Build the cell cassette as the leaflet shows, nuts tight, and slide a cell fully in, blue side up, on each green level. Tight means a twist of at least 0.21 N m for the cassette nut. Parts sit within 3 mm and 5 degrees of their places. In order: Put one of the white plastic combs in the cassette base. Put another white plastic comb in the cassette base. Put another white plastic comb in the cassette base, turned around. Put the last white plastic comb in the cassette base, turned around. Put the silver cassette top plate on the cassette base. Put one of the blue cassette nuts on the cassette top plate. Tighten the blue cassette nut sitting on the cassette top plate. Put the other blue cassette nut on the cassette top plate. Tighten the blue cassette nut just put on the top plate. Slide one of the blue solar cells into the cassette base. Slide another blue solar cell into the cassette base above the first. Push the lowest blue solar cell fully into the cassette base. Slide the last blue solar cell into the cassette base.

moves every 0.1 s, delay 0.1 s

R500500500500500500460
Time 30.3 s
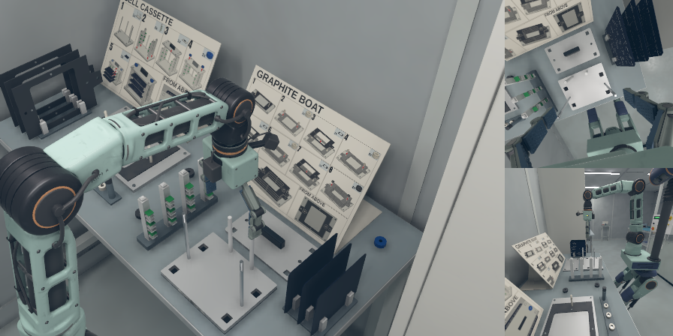C545 R490722442501600500561499421138e429640379

R496500502500500500460
R490500506500499500460
R478500513500498500460
R466500520500498500460
R455500526500497500460
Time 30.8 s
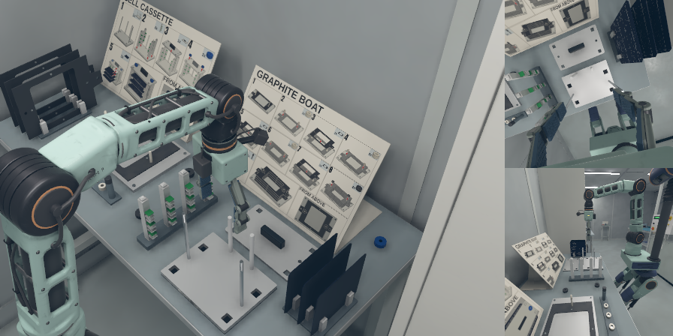C545 R483722446501600500563499422098e428640379

R447500531500497500460
R443502532500497501466
R443506532500496501500
R450513529500496501500
R457519525500497501500
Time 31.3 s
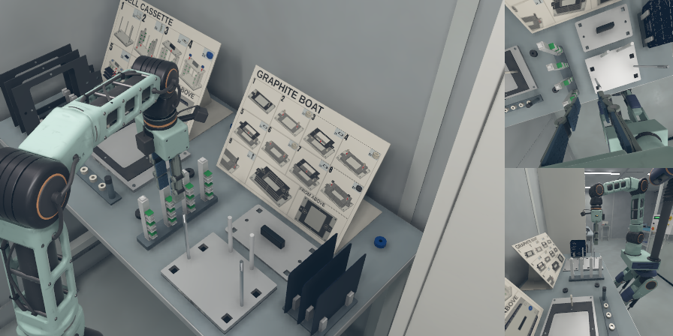C545 R454724462502600500567499426042e425640380

R466521520500498501500
R473519515500498501500
R482515510
R490510505501499500500
R496506502
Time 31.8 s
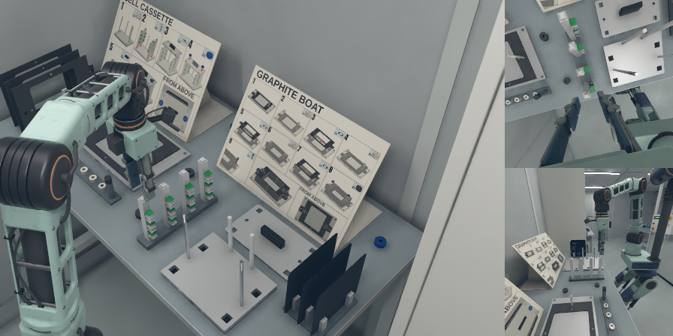C545 R439734471501600499570499429042e424641388

hold
hold
hold
R500501500
R500507501
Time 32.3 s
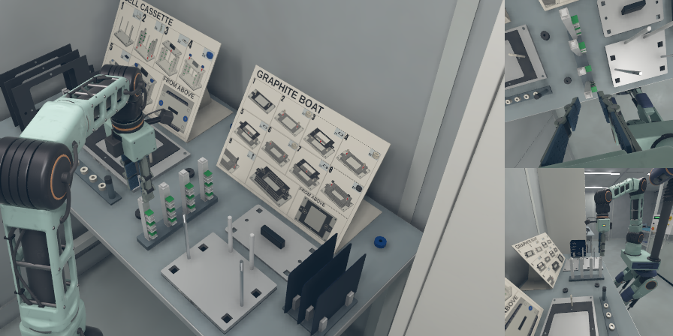C545 R438735471501600500570499429042e424641388

R501513501500500501500
R501520501
R500524501
R499519500
R500511500
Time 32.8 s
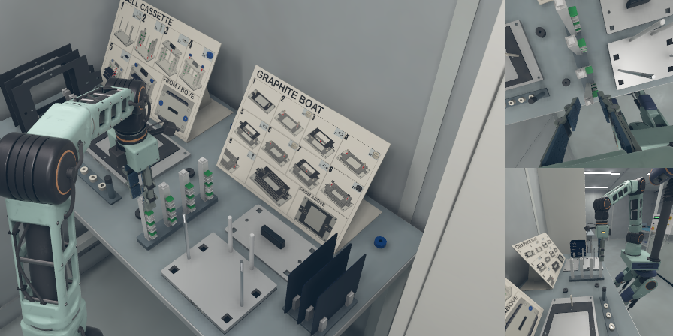C545 R438744472500600500570500429042e425642391

R500504500
R500502500
R500501500
hold
R500500500500500500460
R500500500500500500460
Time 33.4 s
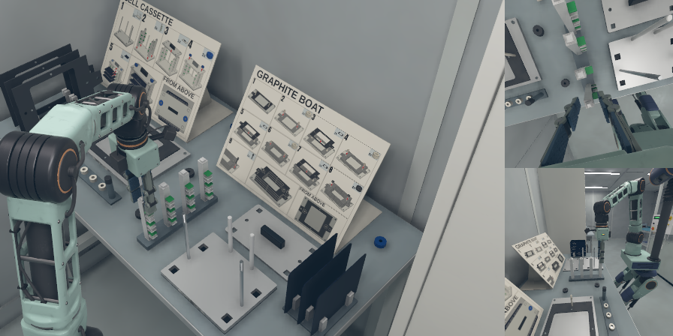C545 R438746472500600500570500429042e425642393

R500500500500500500460
R500500500500500500466
hold
hold
hold
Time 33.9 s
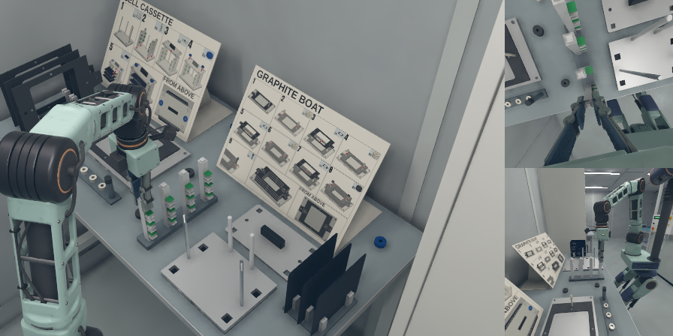C545 R438746472500600500570500429017e425642392

hold
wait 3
Re504500498
hold
Re509500498
Re512500498
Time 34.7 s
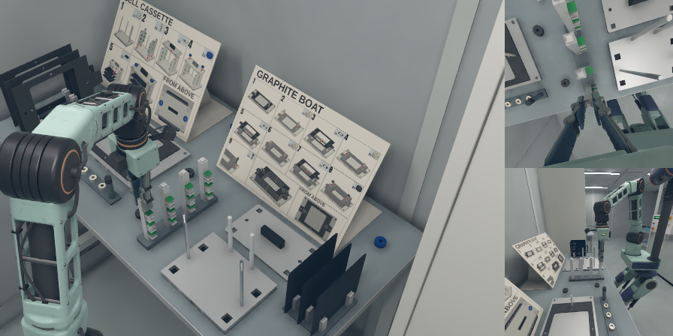C545 R438746472500600500570500429017e426642392

Re511500498
Re510500498
Re510501498
Re511501498
R500500500e512501498
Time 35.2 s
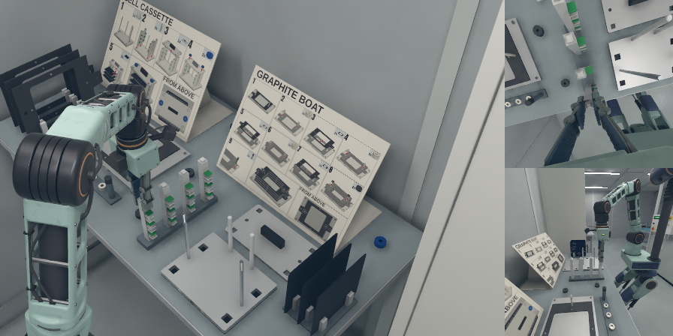C545 R438746472501600500570500429017e432643391

Re513502498
Re515502497
Re517503498
Re520504498
R500500499e520504498
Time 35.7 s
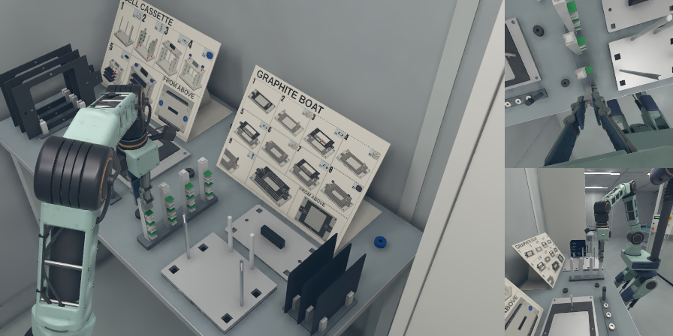C545 R438746472501600500570499429017e439644391

Re521505498
Re524507499
R500500500500500501500e527510500
R500499500e525510500
R500494500e514505499
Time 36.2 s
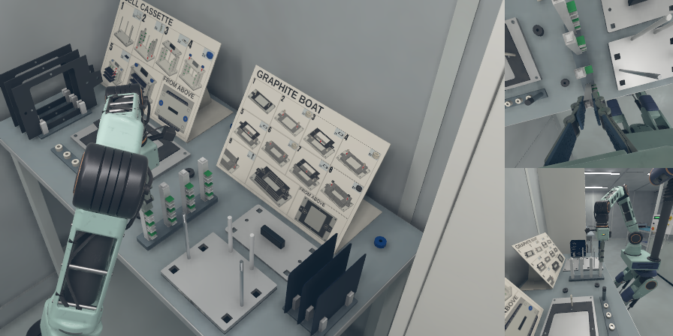C545 R438746472501600500570500429017e452647390

R501488499e503500495
R506483491e495494486
R513481482e495493476
R520486472e493492468
R524493467500500500500e486490465
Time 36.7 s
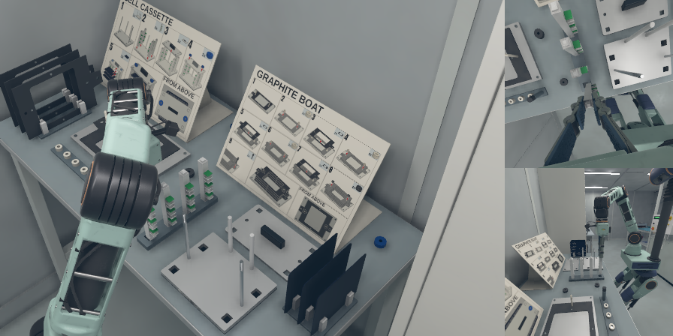C545 R441739468501600501570500429017e453647384

R524497466e487492466
R522499468499499500500e498498469
R520502472e506502474
R515504478e509504481
R509506488
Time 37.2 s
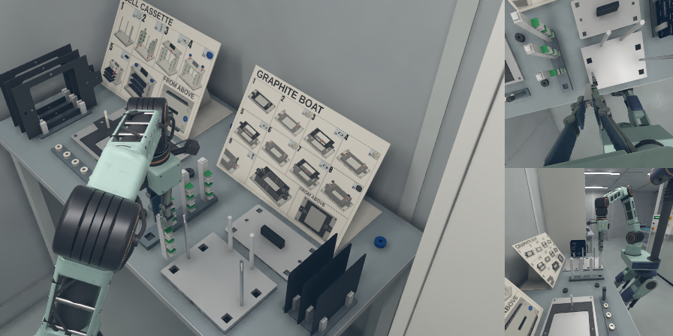C545 R453738451500600501571501430017e451644366

R504506495
R501505499
hold
hold
R500503500
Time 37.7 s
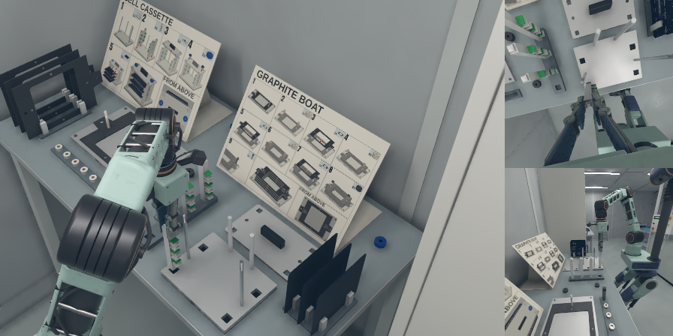C545 R456741448500600500571500430017e452645364

R500507500
R500510500
R501511500
R500511500
R500509500
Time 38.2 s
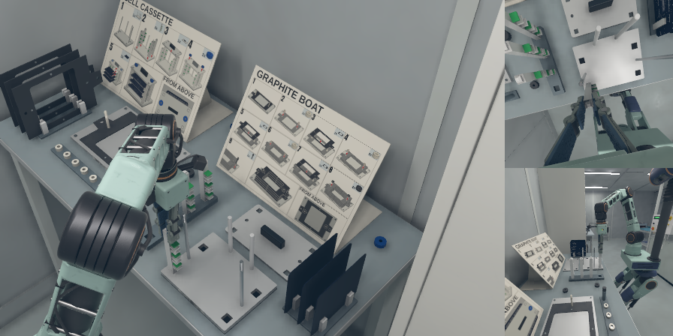C545 R456745448500600500571500430017e453645365

R500505500
hold
hold
R500503500500500500525
hold
hold
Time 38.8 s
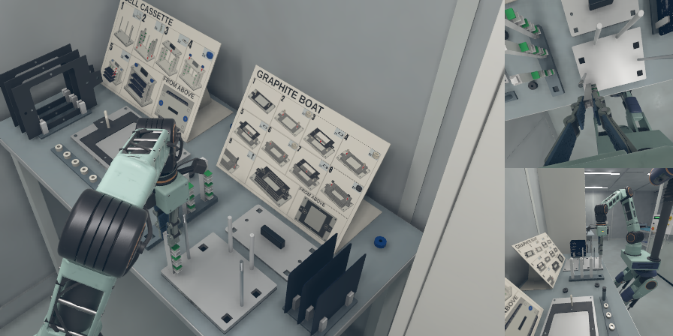C545 R456747447501600500571500430017e452645366

hold
hold
hold
R500497500
R500491500
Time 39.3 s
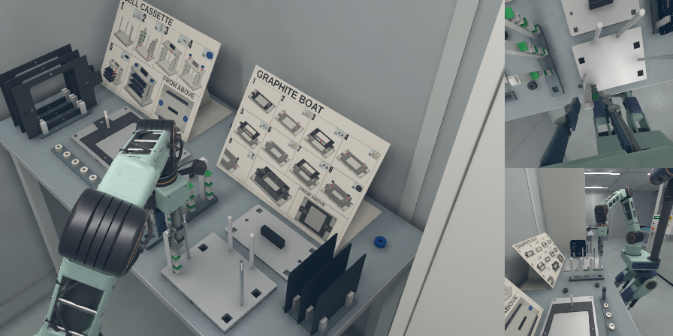C545 R456747448501600500571500430042e452645366

R500481501
R500470502
R498466512
R495468528
R492478538
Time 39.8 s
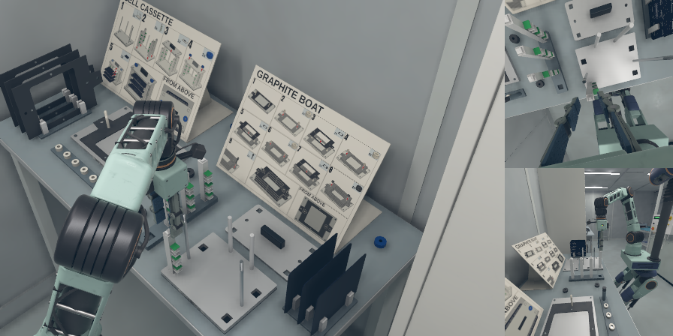C545 R456735450501600501571500429042e451645364

R492488539e505503535
R493497536500501500500e518509533
R494501537e520512535
R492504539e518515537
R492508536e515515535
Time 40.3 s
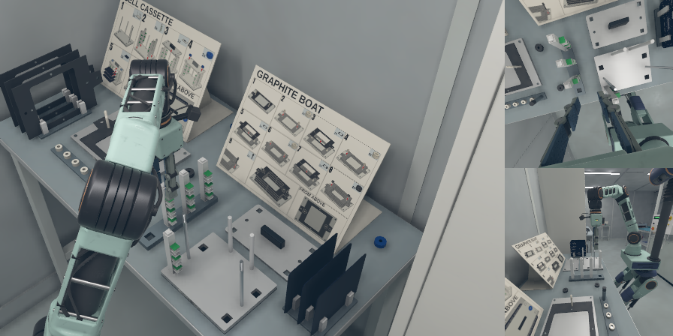C545 R452729470500600500570500429042e455647383

R494512527501500499500e510512527
R496513517
R498511507
R500507502
hold
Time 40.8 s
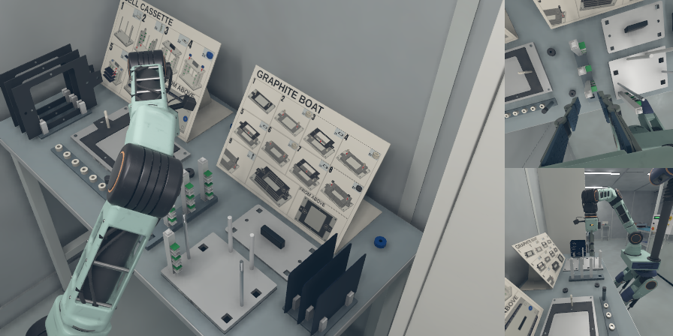C545 R449734482501600500570499429042e460653396

R500501500500500500500
hold
hold
hold
R500506500
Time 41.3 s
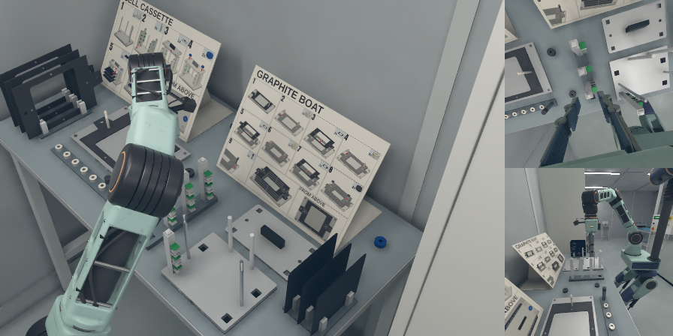C545 R449735482501600500570500429042e460653397

R500513501
R500520501
R500523500
R500519500
R500510500
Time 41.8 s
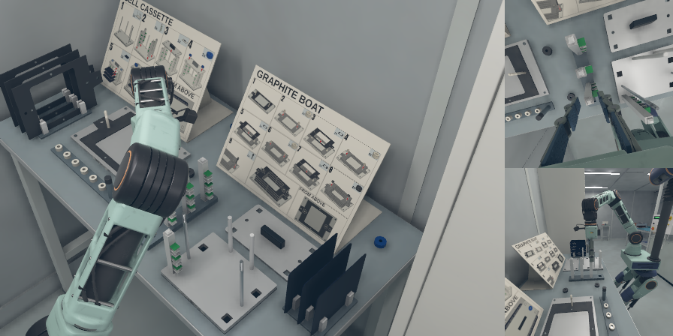C545 R449744483501600500570499429042e462655398

R500505500
hold
hold
R500500500500500499460
R500500500500500499460
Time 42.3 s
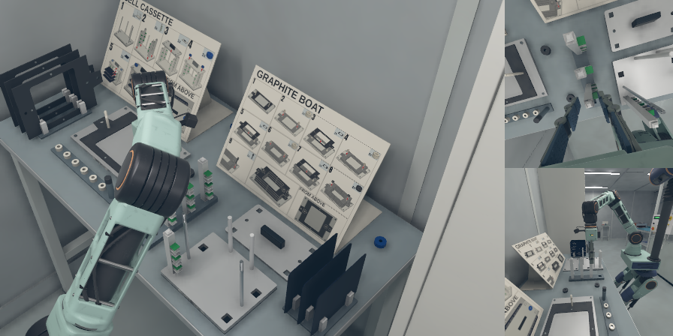C545 R449746483501600500570500429042e462655399

R500500500500500500460
R500500500500500500466
hold
hold
hold
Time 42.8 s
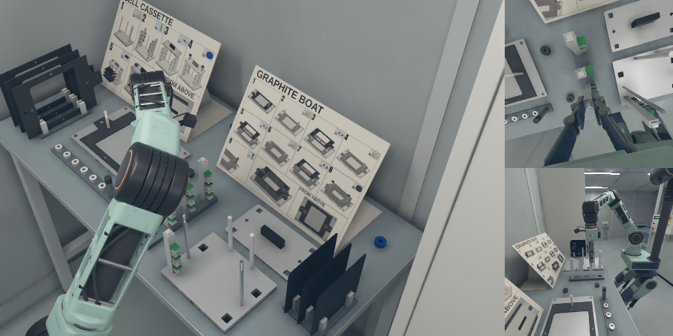C545 R449746483502600500570499429017e462655399

hold
R500495500
R502488499
R508482493e500496489
R516480486
R528486477500500501500
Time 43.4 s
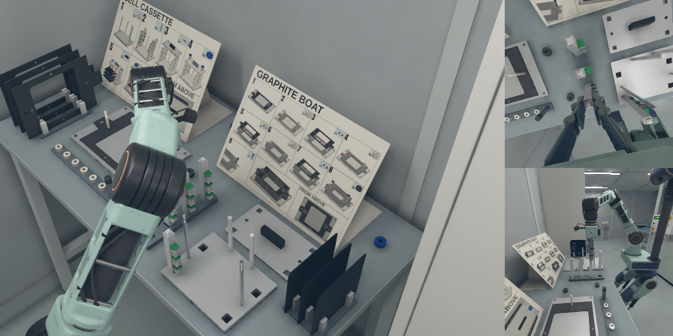C545 R450742482502600500570499429017e461654397

R535494471
R536498470e502494471
R530500474499499500500e503497477
R523503480e502498484
R517505486e502499490
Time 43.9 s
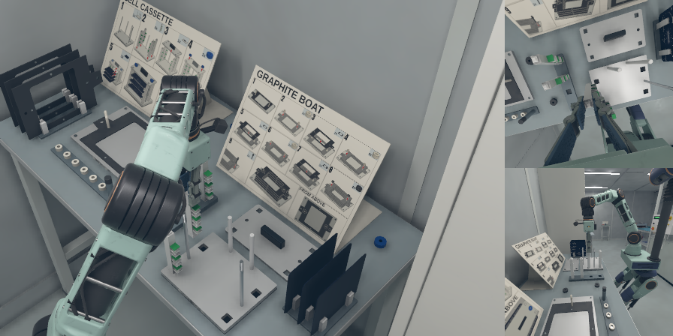C545 R467738467501600500571500429017e462650382

R509506493e502500495
R503507498
hold
R500502500
hold
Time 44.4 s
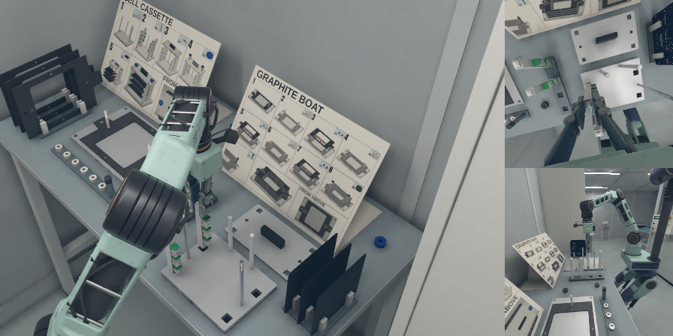C545 R472741464501600499571499429017e463650379

R500500500
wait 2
R499502500
R499506500
R500509500
R500510500
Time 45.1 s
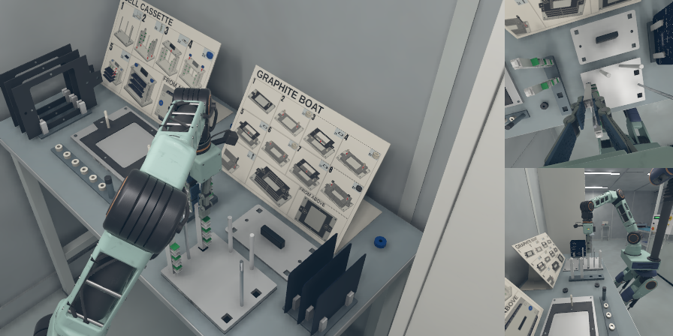C545 R471742464501600500571499429017e463650380

R500509500
R499507500
hold
hold
hold
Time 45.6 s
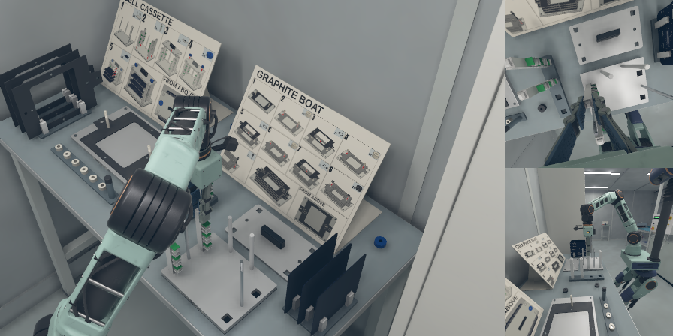C545 R471746464501600500571499429017e464651381

R500501500500500500525
hold
hold
hold
hold
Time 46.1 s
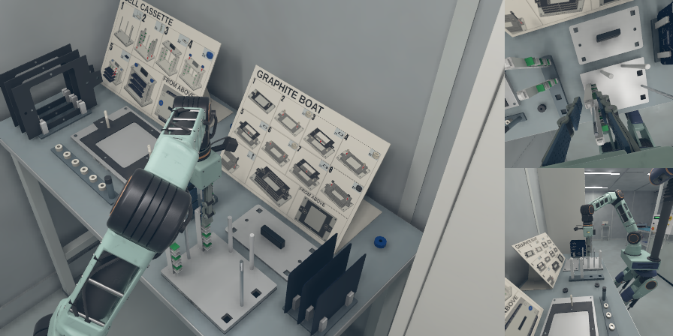C545 R471746464501600500571499429041e464651381

hold
R500496500
R500490500
R500480501
R499469504e494497497
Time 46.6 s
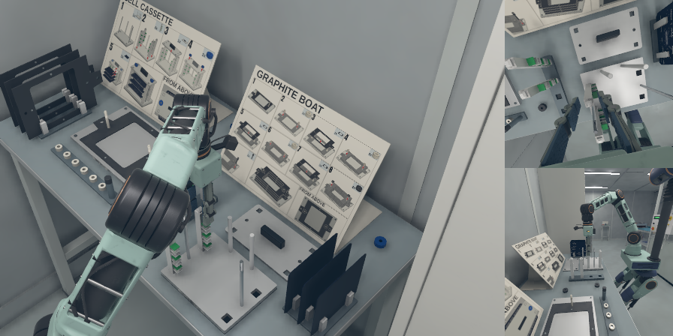C545 R471745464501600500571499429042e463651380

R494471517e500502509
R486484537e509511531
R480496550e512517545
R480501550e508518547
R483501540e503516539
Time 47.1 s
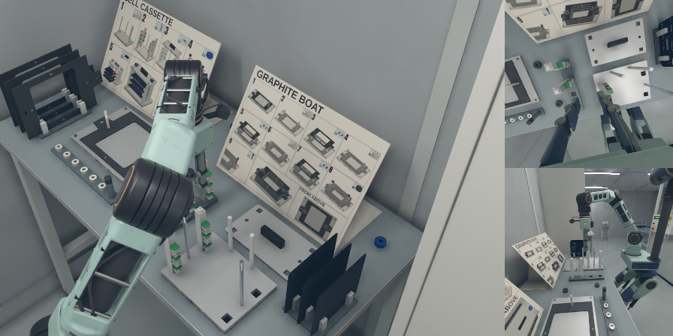C545 R466733478501600500571499429042e465654391

R486501532
R491502522501501500500
R496503512
R499503505
R499502502
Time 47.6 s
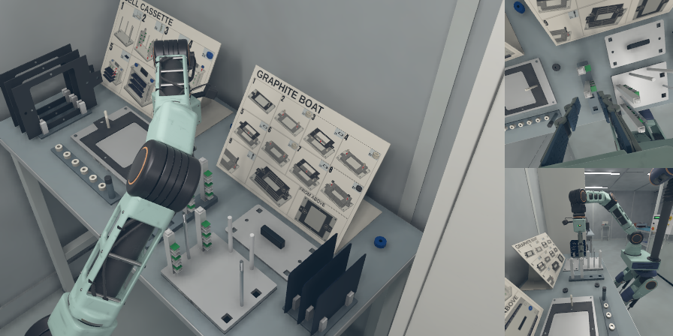C545 R460734493501600499570499428042e465660406

hold
hold
hold
R500506500
R500514501
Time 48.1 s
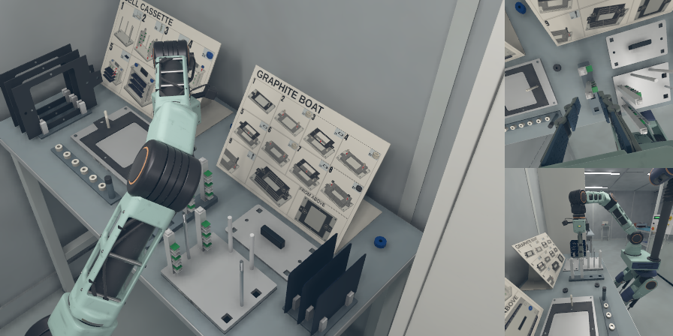C545 R460735493501600500570500429042e465661406

R500521501
R500524500
R500519500
R500511500
R500505499
